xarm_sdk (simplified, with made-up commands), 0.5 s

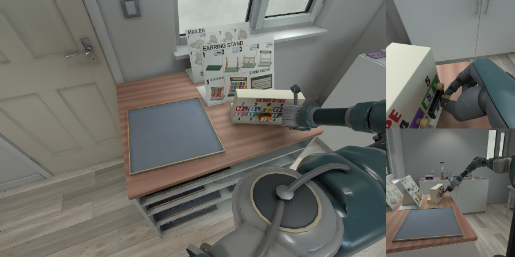R 108 -774 887, 39 -52 -76, -80 -60 0, 0, tips 16 37 124, 16 56 126, 6 45 63, -10 43 56, -22 42 51. Base. Head -50 48. Camera 100 -67 1426, 43 -51 -74, -77 -64 0
arm.set_servo_cartesian([107.8, -774.4, 886.7, 179.8, -40.2, -52.9])
arm.set_gripper_position(0)
arm.move_thumb(16.1, 36.6, 124.1)
arm.move_index(16.0, 56.3, 125.7)
arm.move_middle(6.4, 44.9, 62.9)
arm.move_ring(-10.1, 43.4, 55.8)
arm.move_little(-22.0, 41.9, 51.0)
base.move(0.0, 0.0, 0.0)
head.move(-50.0, 47.7)

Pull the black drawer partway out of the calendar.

arm.set_servo_cartesian([102.7, -768.1, 886.3, 179.9, -40.2, -53.0])
arm.move_thumb(18.8, 64.0, 111.4)
arm.move_index(21.9, 28.3, 111.7)
arm.move_middle(6.3, 44.8, 63.1)
arm.move_ring(-10.3, 43.7, 55.5)
arm.move_little(-21.3, 41.1, 51.6)
base.move(0.1, -0.1, 0.0)
